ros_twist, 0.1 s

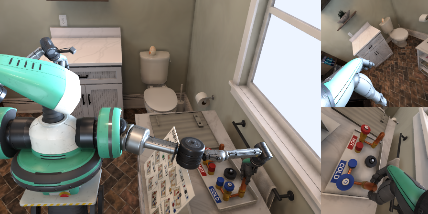R 45 -811 925, -31 3 -95, 95 -10 -31, 25, tips 15 23 124, 24 63 126, 7 62 125, -10 40 66, -21 39 60. L 490 83 1237, 0 0 -100, -100 0 0, 96, tips 15 12 123, 21 -106 124, 4 -106 125, -13 -107 122, -28 -104 102. Base. Camera -760 -317 1884, 83 -7 -56, -6 -100 4

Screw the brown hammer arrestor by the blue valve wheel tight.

right_twist: {linear: {x: 0.000, y: 0.000, z: 0.000}, angular: {x: 0.00, y: 0.00, z: 0.00}}
right_gripper: {position: 0.008}
right_thumb: {thumb_x: 0.004, thumb_y: 0.051, thumb_z: -0.009}
right_index: {index_x: -0.005, index_y: -0.025, index_z: -0.007}
right_middle: {middle_x: 0.004, middle_y: -0.025, middle_z: -0.008}
right_ring: {ring_x: 0.000, ring_y: 0.000, ring_z: -0.017}
right_little: {little_x: -0.003, little_y: 0.000, little_z: -0.021}
left_twist: {linear: {x: 0.000, y: 0.000, z: 0.000}, angular: {x: 0.00, y: 0.00, z: 0.00}}
left_gripper: {position: 0.096}
left_thumb: {thumb_x: 0.000, thumb_y: 0.000, thumb_z: 0.000}
left_index: {index_x: 0.000, index_y: 0.000, index_z: 0.000}
left_middle: {middle_x: 0.000, middle_y: 0.000, middle_z: 0.000}
left_ring: {ring_x: 0.000, ring_y: 0.000, ring_z: 0.000}
left_little: {little_x: 0.000, little_y: 0.000, little_z: 0.000}
cmd_vel: {linear: {x: 0.000, y: 0.000}, angular: {z: 0.00}}
